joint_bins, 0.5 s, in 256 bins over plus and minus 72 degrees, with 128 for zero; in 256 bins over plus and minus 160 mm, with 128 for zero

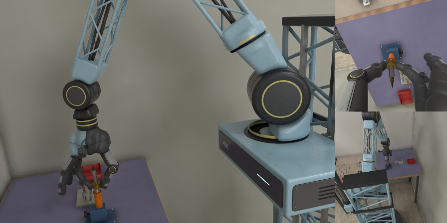R joints 20 28 -1 126 1 25 -7, 538 -183 130, 0 0 -100, 97 -25 0, 18, tips 0 -22 175, 30 94 176, 0 19 177, -30 95 176. Torso joints 545. Camera 487 708 591, -19 -94 -29, -97 22 -7

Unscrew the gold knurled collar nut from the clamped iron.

128 128 128 128 128 128 128 9 128 117 132 128 128 128 128 147 135 128 128 128 128
